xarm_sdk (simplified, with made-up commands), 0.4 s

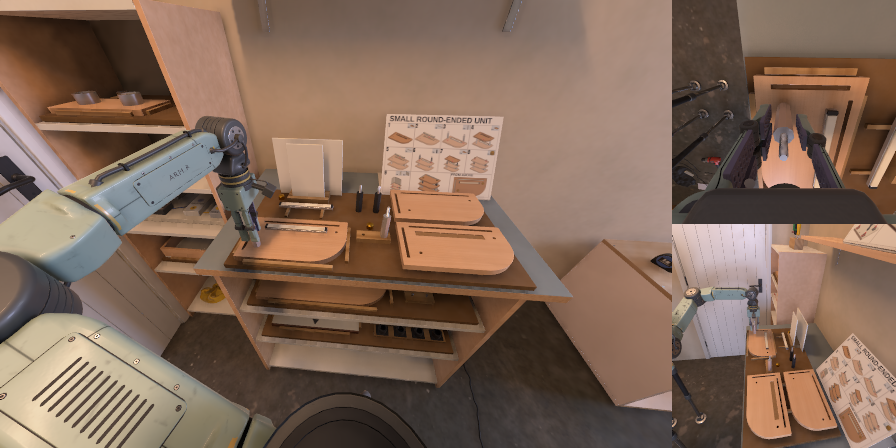R 667 268 93, 0 0 -100, 100 0 0, 31. Base. Head 5 40. Camera 241 7 488, 76 7 -64, 9 -100 0
arm.set_servo_cartesian([667.0, 268.0, 93.4, -180.0, 0.2, 90.3])
arm.set_gripper_position(221)
base.move(0.0, 0.0, 0.0)
head.move(5.0, 39.9)

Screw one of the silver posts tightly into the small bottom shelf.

arm.set_servo_cartesian([666.8, 268.7, 93.2, -179.9, 0.3, 108.8])
arm.set_gripper_position(1)
